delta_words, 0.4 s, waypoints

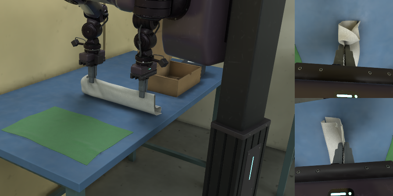R 8 481 1251, 0 100 0, -54 0 -84, 2. L -204 480 1391, 0 100 0, 55 0 84, 3. Base. Camera 560, 2 37 93, 100 -5 0

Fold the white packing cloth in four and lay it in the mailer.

R left 24 down 42 near 38 tipaway 0 close 2 L left 23 down 42 near 39 tipaway 0 open 2 B500500500
